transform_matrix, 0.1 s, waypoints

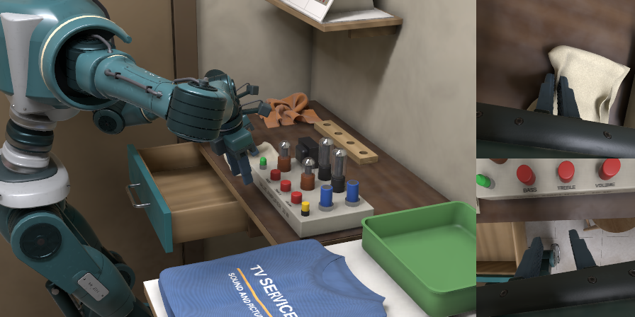R 346 -267 894, 27 4 -96, 6 -100 -3, 39. L 505 -11 821, 46 -10 -88, -11 -99 6, 7. Base. Camera -286 -1537 1567, 40 82 -41, 90 -44 -1
right matrix: 0.961 0.056 0.271 0.346 0.046 -0.998 0.043 -0.267 0.273 -0.029 -0.961 0.894; gripper: 0.039
left matrix: 0.883 -0.108 0.456 0.505 -0.070 -0.993 -0.100 -0.011 0.464 0.056 -0.884 0.821; gripper: 0.007
base: 0.000 0.000 0.000

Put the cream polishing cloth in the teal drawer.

right matrix: 0.960 0.066 0.273 0.346 0.056 -0.997 0.045 -0.268 0.275 -0.028 -0.961 0.894
left matrix: 0.882 -0.108 0.459 0.503 -0.069 -0.992 -0.101 -0.024 0.466 0.058 -0.883 0.855
